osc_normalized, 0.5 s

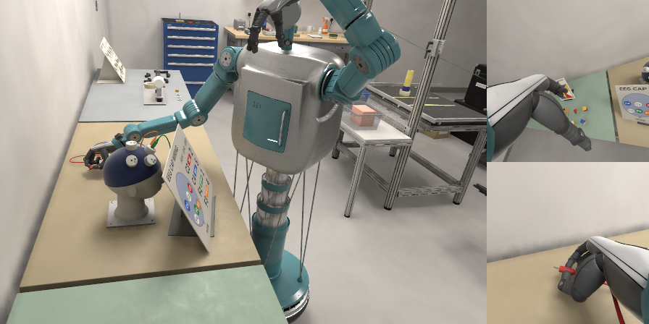R 535 -550 32, 65 25 -72, 36 -93 0, 1, tips 17 35 106, 19 57 109, 7 44 64. L 429 194 646, 0 0 -100, -100 0 0, 96, tips 15 12 123, 21 -106 124, 4 -106 125. Base. Camera 1191 763 793, -70 -56 -45, -65 75 8

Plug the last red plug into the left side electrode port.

[0.000, -0.001, 0.054, 0.000, 0.000, 0.000, 1.00, 0.000, 0.000, 0.000, 0.000, 0.000, 0.000, 0.000, 0.000, 0.000, 0.000, 0.000, 0.000, 0.000, 0.000, 0.000, -1.00, 0.000, 0.000, 0.000, 0.000, 0.000, 0.000, 0.000, 0.000, 0.000, 0.000, 0.000, 0.000]
